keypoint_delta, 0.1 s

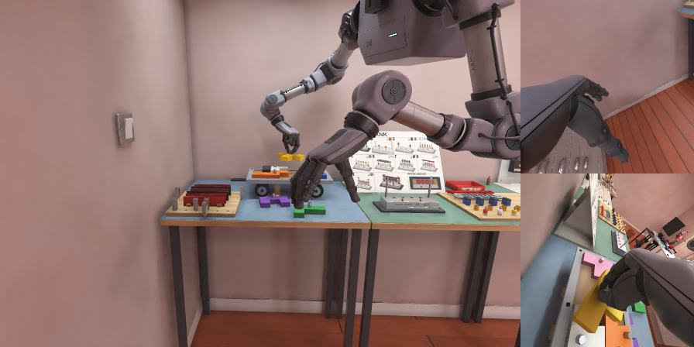R 140 245 1395, -1 100 -3, 91 -1 -41, 4, tips 17 36 124, 21 55 125, 5 56 125, -12 43 56, -28 40 51. L 127 193 565, 3 100 -9, 99 -2 12, 96, tips 15 12 123, 26 -105 124, 5 -106 125, -16 -106 122, -40 -102 103. Base. Camera 415, 0 24 97, 100 0 0

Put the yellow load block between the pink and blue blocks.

R527504506505500494500500506t501521491i499490496m500489494r500499501l500500500 L500500500 B500500500
